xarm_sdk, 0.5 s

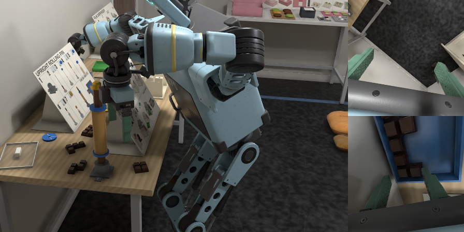R 375 -785 49, 25 -15 -96, -81 50 -29, 56. L 462 388 363, 0 0 -100, 0 100 0, 110. Base. Camera 743 1317 887, -38 -81 -45, -91 41 3
right.set_servo_cartesian([375.4, -785.1, 49.2, -163.3, 0.1, -121.7])
right.set_gripper_position(432)
left.set_servo_cartesian([461.9, 388.2, 363.3, -180.0, 0.0, -179.9])
left.set_gripper_position(850)
base.move(0.0, 0.0, 0.0)

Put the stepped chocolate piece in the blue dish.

right.set_servo_cartesian([374.9, -785.1, 66.4, -163.3, 0.1, -121.7])
left.set_servo_cartesian([462.2, 388.3, 363.6, -180.0, 0.0, -179.9])
base.move(-0.1, 0.1, 0.0)
